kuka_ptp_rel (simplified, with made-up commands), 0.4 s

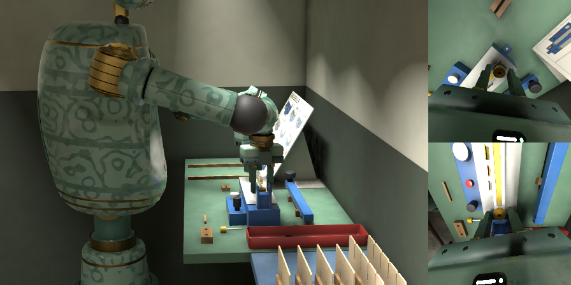R joints 77 12 -95 92 -138 100 131, 411 1 920, 0 0 -100, 98 18 0, 35. L joints 39 42 -45 110 100 -129 -147, 412 239 918, 0 0 -100, 88 48 0, 35. Torso joints 391. Base. Camera 209 -1718 1425, 4 98 -21, 100 -5 -1

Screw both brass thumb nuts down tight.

R: PTP_REL {A1 5.82, A2 -0.98, A3 -7.37, A4 -0.14, A5 8.93, A6 -8.14, A7 -45.58}
L: PTP_REL {A1 2.74, A2 1.65, A3 -4.10, A4 -0.17, A5 -0.33, A6 3.57, A7 50.13}
